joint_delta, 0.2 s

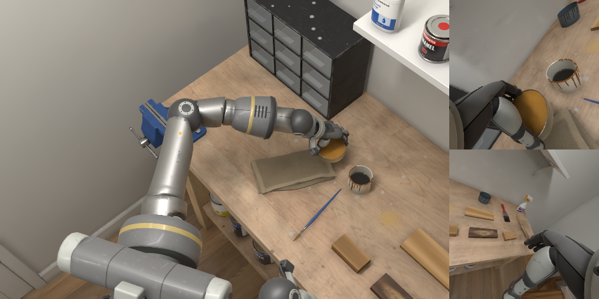R joints 132 22 -75 109 -99 103 -95, 535 19 338, 0 0 -100, 100 0 0, 81, tips 13 -10 103, 18 89 104, 3 90 105, -11 90 102, -24 88 86. L joints 37 98 -33 92 75 -43 36, 549 601 84, 0 1 -100, -90 -44 -1, 80, tips 12 9 104, 18 -85 105, 3 -83 105, -11 -78 102, -23 -78 90. Torso joints 200. Camera 475 -273 1444, -15 53 -84, 99 11 -11

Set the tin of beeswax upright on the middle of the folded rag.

R498500498499498498499500 L492627385604533631560485t499474503i500511502m501513499r500502500 T501
